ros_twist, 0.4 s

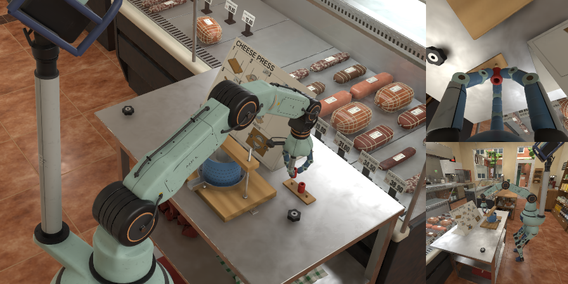R 625 -87 70, -1 -1 -100, 97 26 -1, 16, tips 0 -16 146, 13 7 146, -15 9 146. Base. Camera -681 -740 1388, 61 46 -65, 63 -78 4

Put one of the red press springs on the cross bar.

twist: {linear: {x: -0.039, y: 0.120, z: 0.157}, angular: {x: 0.00, y: 0.00, z: 0.00}}
gripper: {position: 0.002}
thumb: {thumb_x: 0.000, thumb_y: 0.000, thumb_z: 0.000}
index: {index_x: 0.000, index_y: 0.000, index_z: 0.000}
middle: {middle_x: 0.000, middle_y: 0.000, middle_z: 0.000}
cmd_vel: {linear: {x: 0.000, y: 0.000}, angular: {z: 0.000}}
